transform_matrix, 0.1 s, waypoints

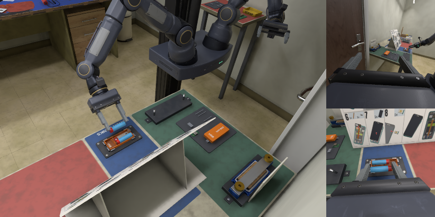R 273 -698 63, 83 -2 -56, -2 -100 0, 64. L 392 79 246, 44 -89 -7, -90 -44 0, 110. Camera 782 -969 690, -51 51 -69, 65 76 7
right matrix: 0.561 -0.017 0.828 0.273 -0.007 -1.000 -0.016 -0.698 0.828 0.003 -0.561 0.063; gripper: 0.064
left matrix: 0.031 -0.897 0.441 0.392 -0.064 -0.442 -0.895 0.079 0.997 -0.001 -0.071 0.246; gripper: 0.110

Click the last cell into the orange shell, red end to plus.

right matrix: 0.561 -0.017 0.828 0.287 -0.007 -1.000 -0.015 -0.697 0.828 0.003 -0.561 0.058; gripper: 0.054
left matrix: 0.030 -0.897 0.441 0.392 -0.063 -0.442 -0.895 0.079 0.998 -0.001 -0.070 0.246
